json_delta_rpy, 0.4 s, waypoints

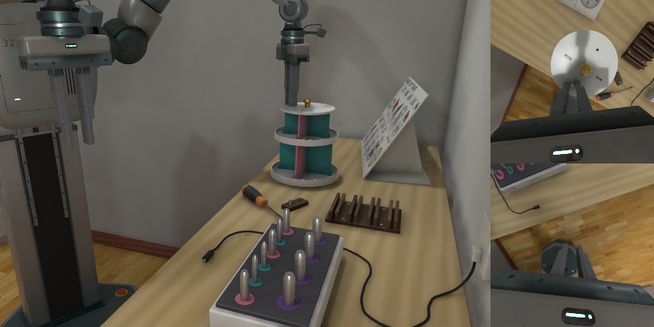R 552 -56 272, 0 0 -100, 6 -100 0, 22. L 382 614 233, 0 0 -100, 94 -35 0, 18. Base. Camera 1252 -256 456, -74 59 -32, 63 78 -1

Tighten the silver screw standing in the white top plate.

{"right": {"position": {"x": -0.1, "y": 0.5, "z": -0.1}, "rotation": {"roll": 0.3, "pitch": -0.1, "yaw": -0.2}}, "left": {"position": {"x": 0.1, "y": 0.5, "z": 0.1}, "rotation": {"roll": 0.0, "pitch": 0.2, "yaw": 58.9}}, "base": {"forward": 0.0, "left": -0.5, "turn_left": 0.0}}
